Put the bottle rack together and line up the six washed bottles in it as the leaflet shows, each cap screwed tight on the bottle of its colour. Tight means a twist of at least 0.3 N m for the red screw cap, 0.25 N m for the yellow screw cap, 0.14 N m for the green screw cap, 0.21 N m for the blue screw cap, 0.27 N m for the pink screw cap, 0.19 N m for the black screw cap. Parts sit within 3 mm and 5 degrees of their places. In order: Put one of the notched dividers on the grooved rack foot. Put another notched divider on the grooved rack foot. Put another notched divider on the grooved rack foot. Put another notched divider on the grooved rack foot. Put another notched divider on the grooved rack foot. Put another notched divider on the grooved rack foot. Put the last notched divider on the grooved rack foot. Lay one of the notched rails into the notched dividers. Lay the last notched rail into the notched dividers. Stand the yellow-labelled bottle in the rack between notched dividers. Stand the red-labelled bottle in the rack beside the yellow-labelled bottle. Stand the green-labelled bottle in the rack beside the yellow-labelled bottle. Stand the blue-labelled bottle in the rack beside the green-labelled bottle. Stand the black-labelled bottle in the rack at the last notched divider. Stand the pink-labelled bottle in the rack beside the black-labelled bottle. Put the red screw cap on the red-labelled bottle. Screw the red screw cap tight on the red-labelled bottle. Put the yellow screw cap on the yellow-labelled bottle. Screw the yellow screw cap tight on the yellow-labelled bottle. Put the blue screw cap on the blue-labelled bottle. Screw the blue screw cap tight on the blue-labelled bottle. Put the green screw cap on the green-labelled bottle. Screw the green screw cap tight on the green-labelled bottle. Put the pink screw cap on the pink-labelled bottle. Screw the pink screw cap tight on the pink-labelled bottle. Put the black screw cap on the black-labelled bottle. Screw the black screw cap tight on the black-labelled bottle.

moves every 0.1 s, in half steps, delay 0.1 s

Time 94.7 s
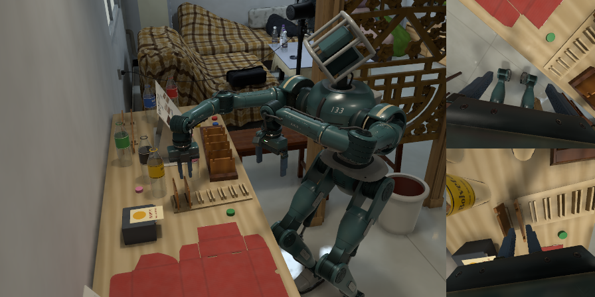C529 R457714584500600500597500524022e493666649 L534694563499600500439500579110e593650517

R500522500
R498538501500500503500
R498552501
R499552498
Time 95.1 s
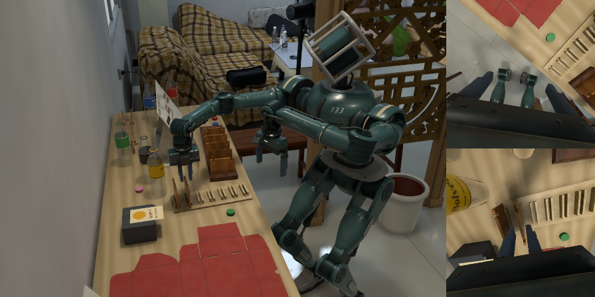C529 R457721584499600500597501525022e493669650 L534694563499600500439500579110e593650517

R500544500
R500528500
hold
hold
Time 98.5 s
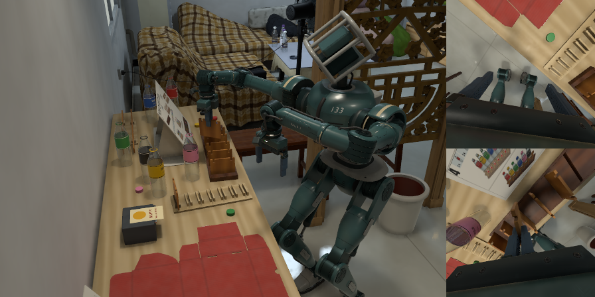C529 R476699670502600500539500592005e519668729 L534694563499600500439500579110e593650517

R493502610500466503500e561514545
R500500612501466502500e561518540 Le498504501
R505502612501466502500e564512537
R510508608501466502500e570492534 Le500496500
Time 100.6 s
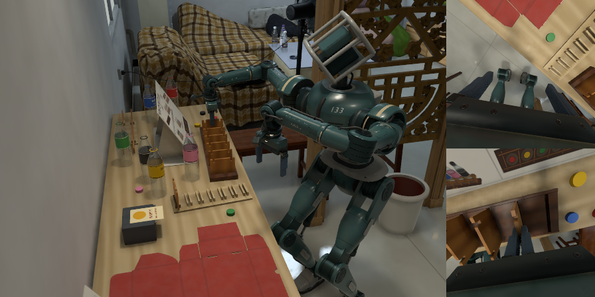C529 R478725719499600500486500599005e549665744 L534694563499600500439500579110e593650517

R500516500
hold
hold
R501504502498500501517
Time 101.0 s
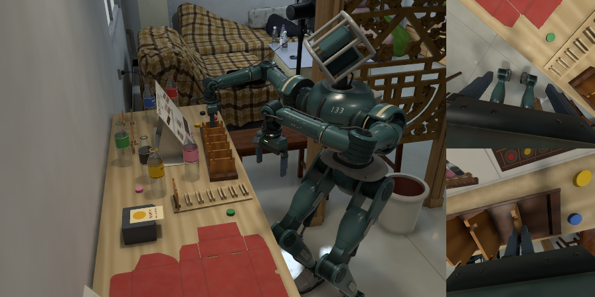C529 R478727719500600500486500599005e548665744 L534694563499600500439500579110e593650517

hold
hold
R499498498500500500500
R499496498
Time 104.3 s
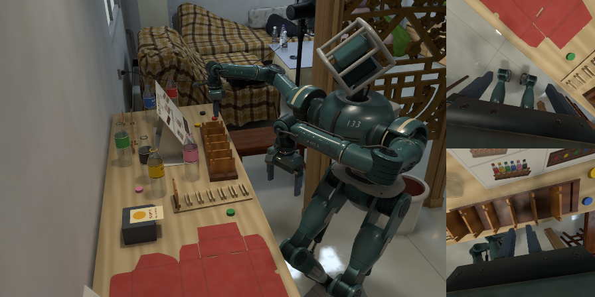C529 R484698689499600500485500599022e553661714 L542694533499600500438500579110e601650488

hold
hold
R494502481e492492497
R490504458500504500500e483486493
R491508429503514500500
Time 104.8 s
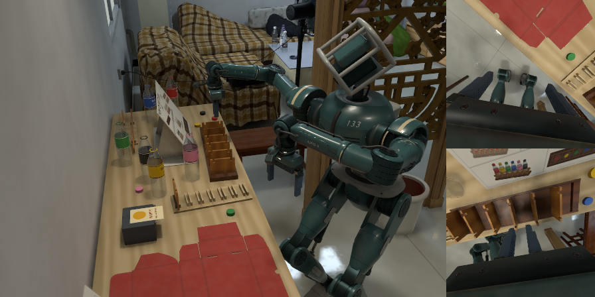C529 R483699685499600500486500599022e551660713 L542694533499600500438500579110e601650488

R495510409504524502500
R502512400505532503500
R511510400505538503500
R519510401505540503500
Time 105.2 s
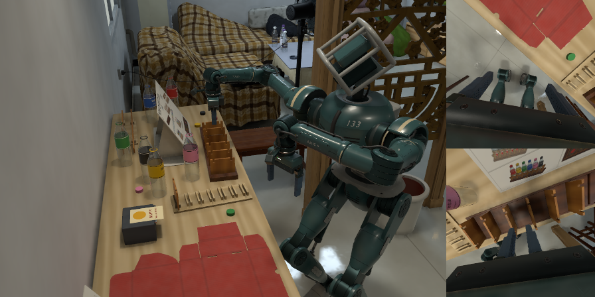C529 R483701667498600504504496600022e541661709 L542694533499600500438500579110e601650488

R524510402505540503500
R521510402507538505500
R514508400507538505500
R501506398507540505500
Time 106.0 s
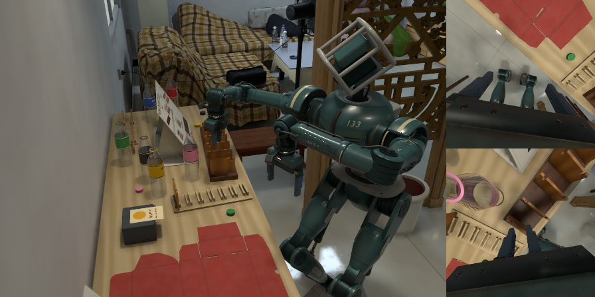C529 R483703626496599515557490581022e509672682 L542694533499600500438500579110e601649488

R443502414506538510500e450484406
R439502418506538510500e460478405 Le498502501
R437502419505538509500e469468407
R433502423504536510500e476458406
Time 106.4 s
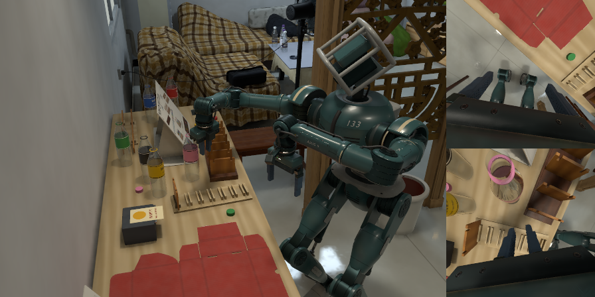C529 R470703606495597522580491559022e500667661 L542694533500600500438500579110e601650488

R430502426505536512500e485452404
R427506429505538512500e492456393
R425510430503536513500e499472389
R428522436502530511500
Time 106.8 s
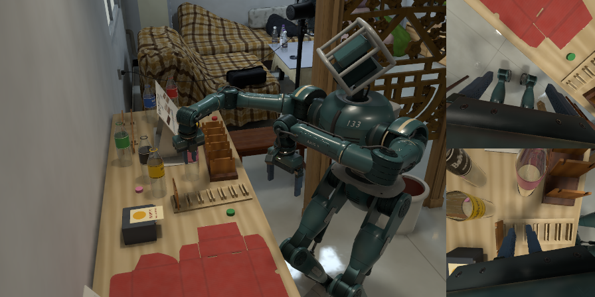C529 R454704590494596528594496535022e498658639 L542694533499600500438500579110e601650488

R437534443501522507500
R461544465500512506500
R483544486
R494530500498500501500
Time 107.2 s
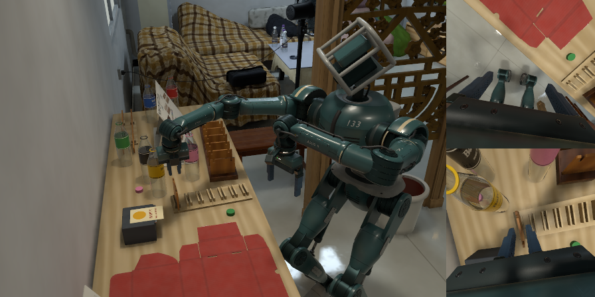C529 R446710582493595529597500524022e499662623 L542694533499600500438500579110e601650488

hold
hold
hold
hold
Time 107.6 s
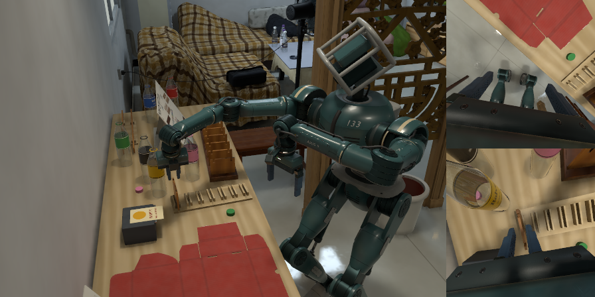C529 R445713582493596529597500524022e499662623 L542694533499600500438500579110e601650488

hold
R499516498
R497532500
R497548500501500502500
R500554500
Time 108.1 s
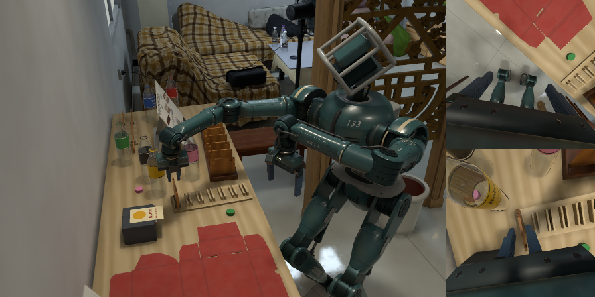C529 R445719582492595529597500525022e499665623 L542694533499600500438500579110e601650488

R500550500
R500538500
R500522500
hold
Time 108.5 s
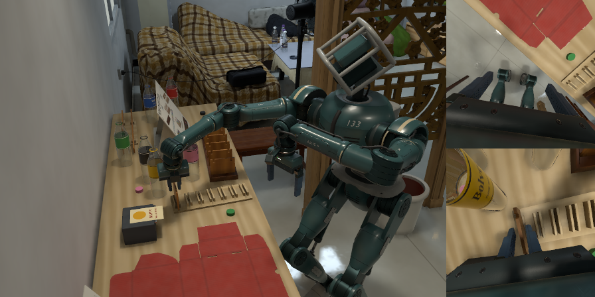C529 R445727582492595529597501525022e499669623 L542694533499600500438500579110e601650488

hold
R500498500498500501478
hold
R500500500500500500500
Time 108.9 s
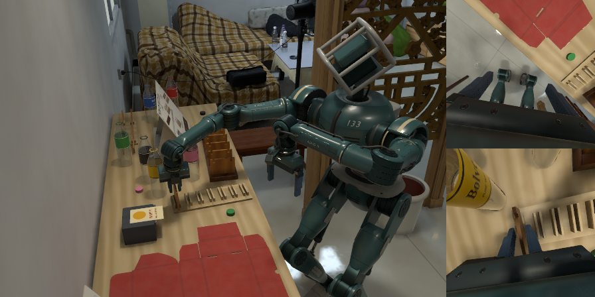C529 R445727582491595529597501525012e499669624 L542694533499600500438500579110e601650488

hold
hold
hold
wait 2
R500482500
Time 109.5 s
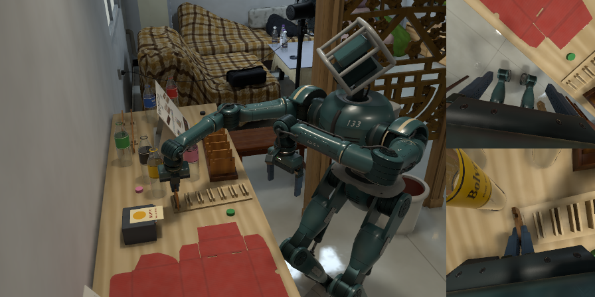C529 R445727582492595529597501525005e499669623 L542694533499600500438500579110e601650488

R503460503
R513434515498500501500
R529424530497500500500
R548428549493500501500
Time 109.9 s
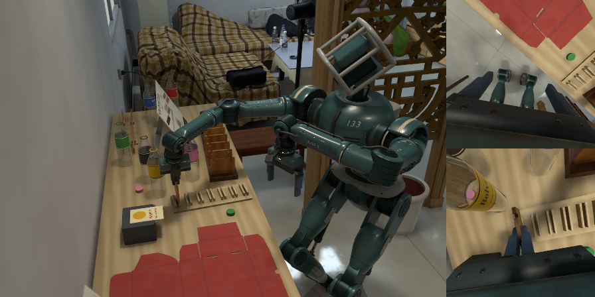C529 R449713586491596527597502525005e498663631 L542694533499600500438500579110e601650488

R562440562491498502500
R570450571489498502500
R573456571487496501500
R573462574487488498500
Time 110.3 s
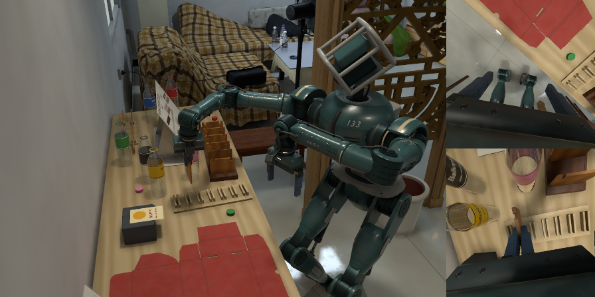C529 R462704599488597519596506526005e499660656 L542694533500600500438500579110e601650488

R573464577487478498500
R567468582487472498500
R561472588489468499500
R549478595489466499500
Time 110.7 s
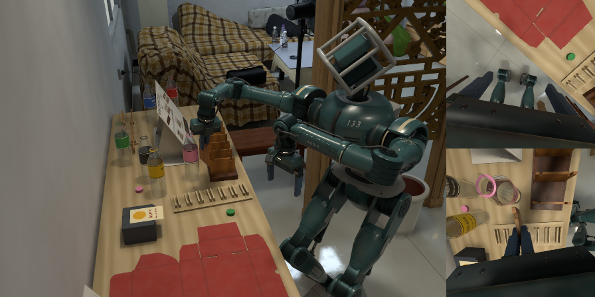C529 R478697618485599507588510546005e508662680 L542694533500600500438500579110e601650488

R536482602490464501500
R517490607493464501500
R503496609494464502500
R487504610495466504500
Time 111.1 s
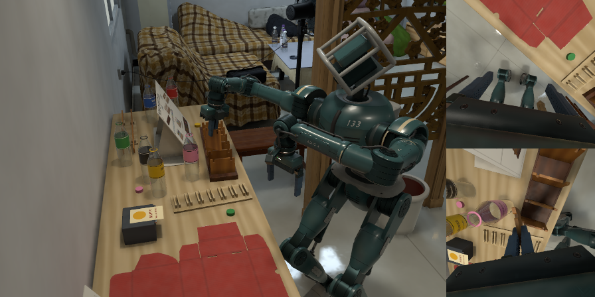C529 R481695640484599496573515567005e525668699 L542694533499600500438500579110e601650488

R476510609497466505500e569534551 Le498500501
R465514605500466506500
R459516602502466506500
R462516605504468507500
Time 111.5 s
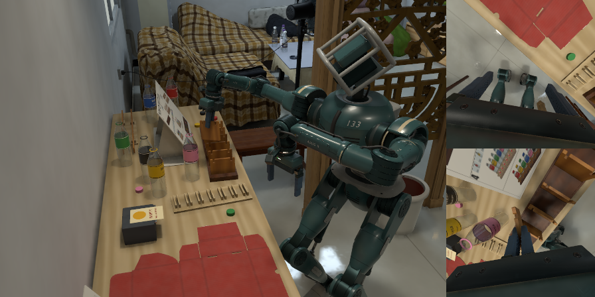C529 R475697660482598492557517581005e538674708 L542694533499600500438500579110e601650488

R466514607505468509500
R471512610508466509500e530512513
R476510609509466508500e525512510
R483508611511468506500e524510509
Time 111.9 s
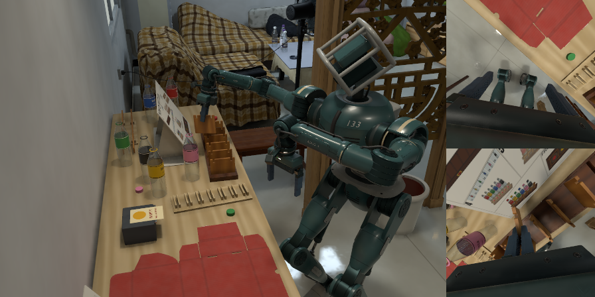C529 R468700686478597492532515593005e545676711 L542694533499600500438500579110e601650488

R490504613512468508500e526510509
R499500615512466508500
R507498614512466508500
R512500611512468508500
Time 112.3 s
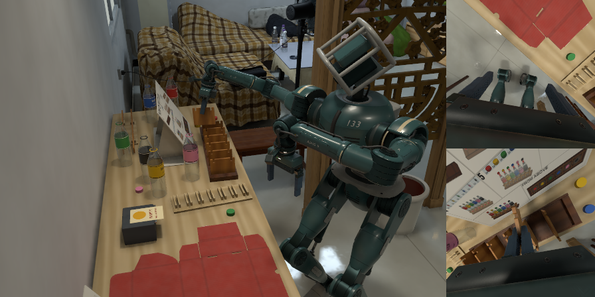C529 R468701710475597494508508599005e551677713 L542694533499600500438500579110e601650488

R517504610512468508500
R518520606511470506500e521508506
R516540597510474505500e521514503
R512566575507484505500e521520503
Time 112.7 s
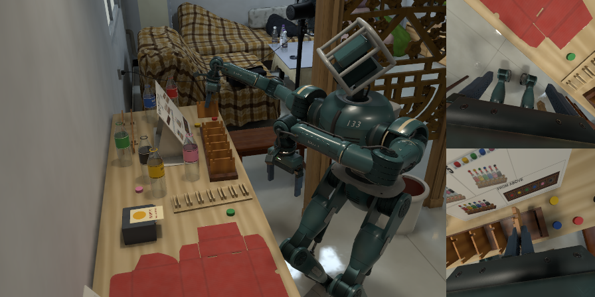C529 R472705729472596495490502599005e555679714 L542694533499600500438500579110e601650488

R509580550503492503500
R503572524
R501550507
R500526500
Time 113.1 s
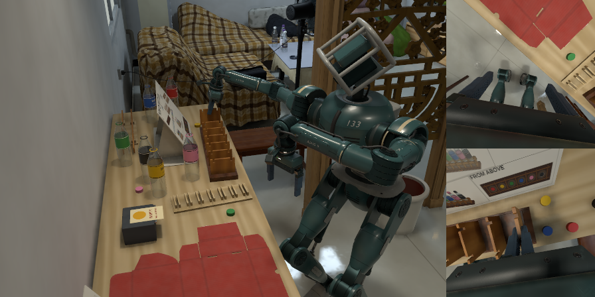C529 R473720736471596495486501599005e559682715 L542694533499600500438500579110e601650488

hold
hold
hold
R503508503503500500500
R505518506
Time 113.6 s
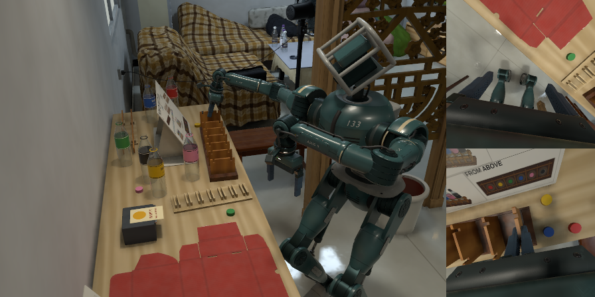C529 R473721736471596496486499599005e559682715 L542694533499600500438500579110e601650488

R505522506
R501520502
R500522500
R500522500
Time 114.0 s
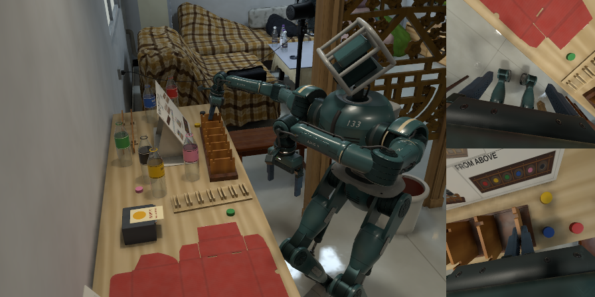C529 R474726737471596496486499599005e560683715 L542694533499600500438500579110e601650488

R500514500
hold
hold
R500504500500500500517
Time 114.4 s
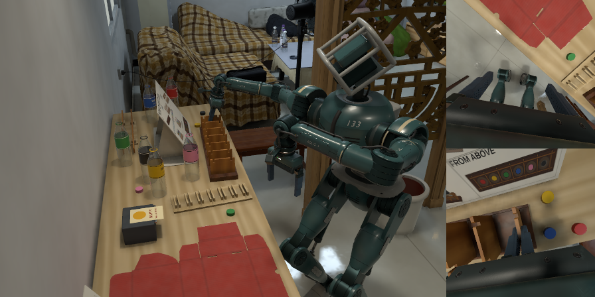C529 R474727737471596497486499599006e560684715 L542694533499600500438500579110e601650488

hold
hold
hold
R500490500e496506498
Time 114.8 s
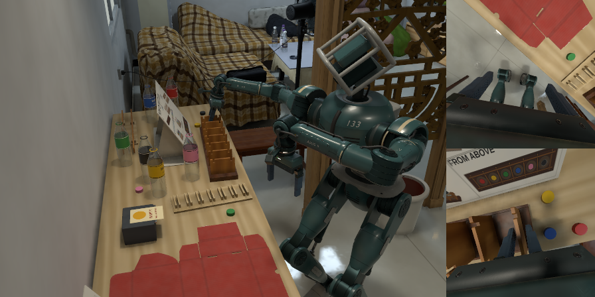C529 R474728737471596497486499599022e560684715 L542694533499600500438500579110e601650488

R500474500
R500448500499504498500
R500424500497508497500
R500420500496524495500
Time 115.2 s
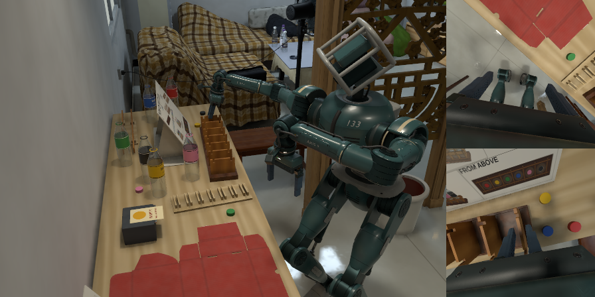C529 R474717737471596496489500599022e559681715 L542694533499600500438500579110e601650488

R501434502491550492500e476482497
R500446503486570491500
R500450503485578489500
R501448504488578489500
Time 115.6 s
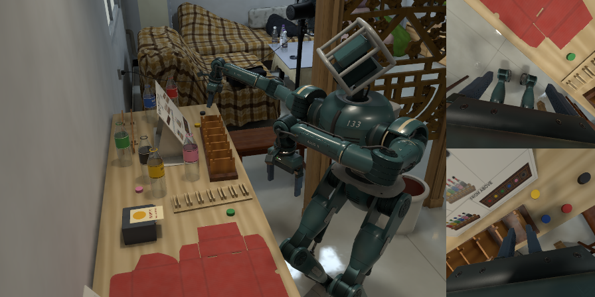C529 R474705738476597500533508594022e553677714 L542694533500600500438500579110e601650488

R501448502489578491500
R501450502489580491500e480456496
R500450503491580492500e486438496 Le500500500
R501448504493578492500e488436492
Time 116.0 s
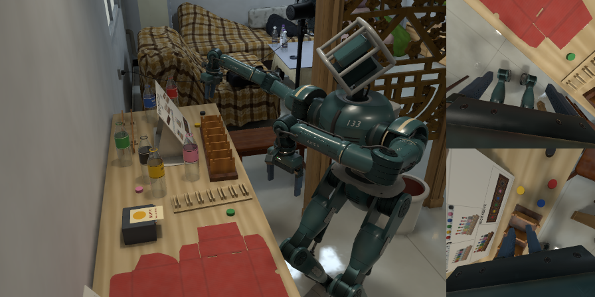C529 R474693738484599504580511560022e549667713 L542694533499600500438500579110e601650488

R500448503495578494500e482438489
R498448501496580495500e483434486
R500450503497580497500e486430483
R501450504500578497500e486430478
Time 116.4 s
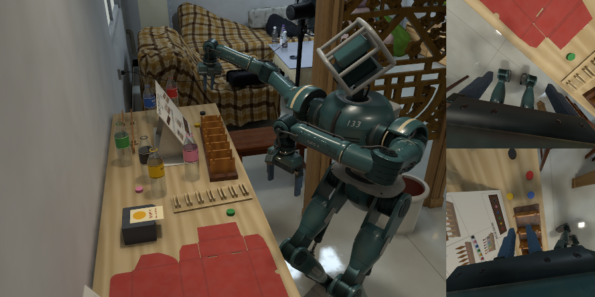C529 R474683739490599508599509506022e546654710 L542694533499600500438500579110e601650488

R500452503500574497500e482440473
R500468503502568499500e480466480
R500498503502560499500
R498522504502548499500
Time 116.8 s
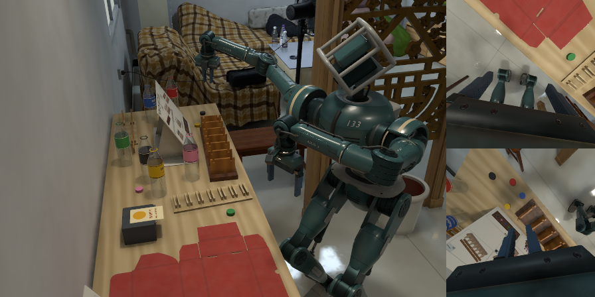C529 R474677740497599512588508453022e542646706 L542694533499600500438500579110e601650488

R500530503500532500500
R501524502501516502500
R501512502
R500504500500502500500
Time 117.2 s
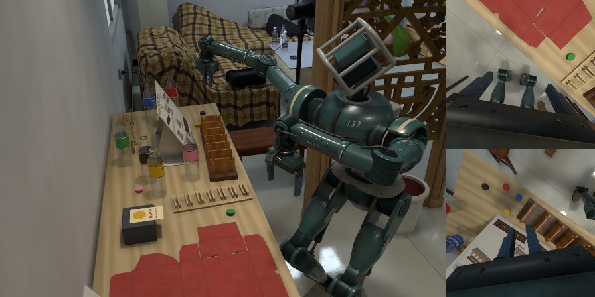C529 R474681740498599513582509444022e543648707 L542694533499600500438500579110e601650488

R500500500
hold
hold
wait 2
R500490500e500490500 L500490500e500490500
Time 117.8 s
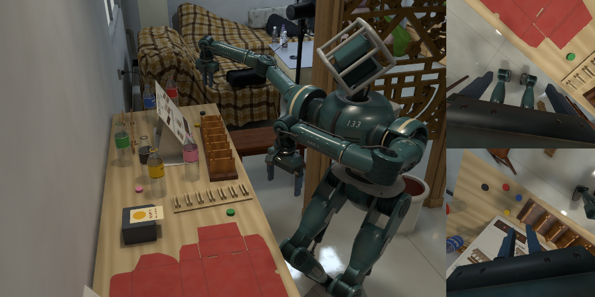C529 R474681740498599513582509443022e542648707 L542694533499600500438500579110e601650488

R500474500e500474500 L500474500e500474500
R500458500e499460498 L500458500e500458500
R500450500e497454497 L500450500e500452500
R500448500e497452497 L500448500e498452501
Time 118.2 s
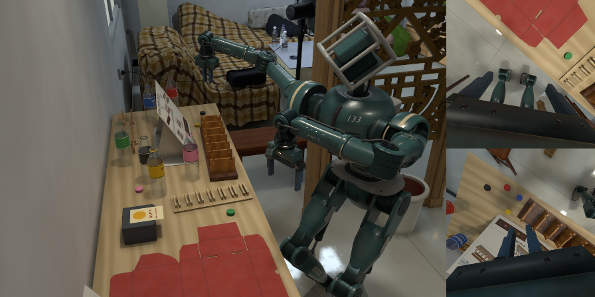C529 R474673740498599513582509443022e542640707 L542686533499600500438500579110e601642488

R500452500e499454498 L500452500e500454500
R500460500e500458500 L500458500e500458500
R500472500e503464503 L500472500e500466497
L500488500e499482498
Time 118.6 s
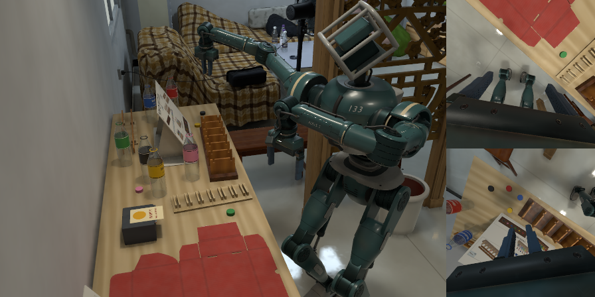C529 R474665740499599513582508443022e542631707 L542677533499600500438500579110e601634488

hold
hold
R500498500
hold
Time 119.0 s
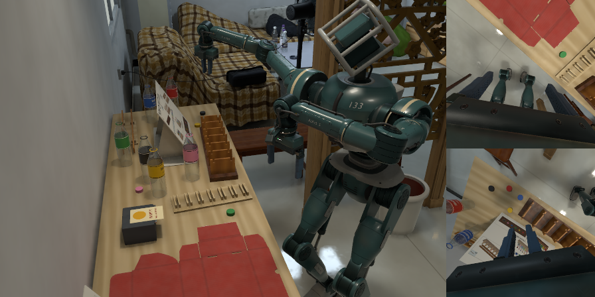C529 R474664740498599513582509443022e542631707 L542677533500600500438500579110e601633488

hold
Re503478495
Re505458488
R499498498e504450480
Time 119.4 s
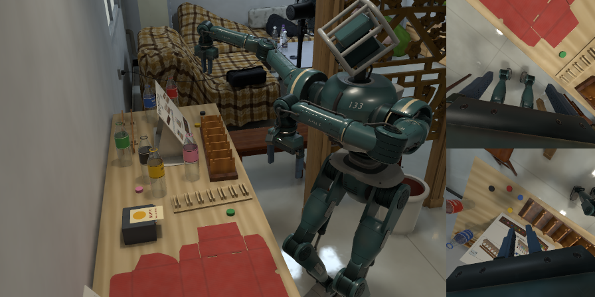C529 R474664740499599513582508443022e543626706 L542677533499600500438500579110e601633488

Re500452479
Re497454476
R500500500500498500500e495456473
Re492458470 L500500500
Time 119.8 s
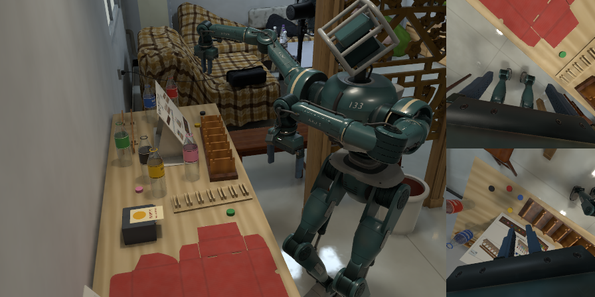C529 R474664740499599513582508444022e542617700 L542677533499600500438500579110e601633488

R499498498e487460467
Re482466465
Re480470465
R499500498e478474463
